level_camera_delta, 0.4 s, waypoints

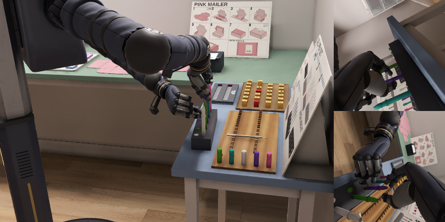R 100 477 1225, 39 91 11, -29 1 96, 20, tips 14 29 124, 24 64 125, 6 64 125, -10 40 66, -22 39 60. L 82 544 1235, 93 26 -27, 28 0 96, 7, tips 16 -31 124, 16 -62 125, 7 -45 64, -10 -42 57, -22 -42 51. Base. Camera 615, -2 39 92, 100 5 0

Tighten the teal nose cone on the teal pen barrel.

R502484508494433510499t500500500i500500500m500500500r500500499l500500500 L508500538501502500503t500502500i499498500m500501508r500502505l500503507 B500500500
